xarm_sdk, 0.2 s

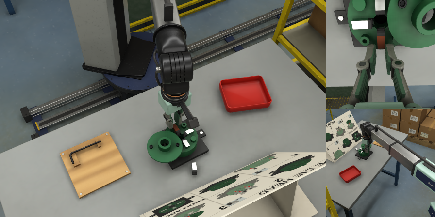R 361 -780 66, 1 0 -100, -73 -69 -1, 15. Base. Camera 460 -1328 944, -13 55 -83, 97 24 1
arm.set_servo_cartesian([360.5, -780.2, 66.2, -179.6, -0.2, -46.7])
arm.set_gripper_position(132)
base.move(0.0, 0.0, 0.0)

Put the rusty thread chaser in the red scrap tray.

arm.set_servo_cartesian([359.4, -779.4, 65.2, -180.0, 0.1, -46.8])
base.move(0.1, 0.0, 0.0)
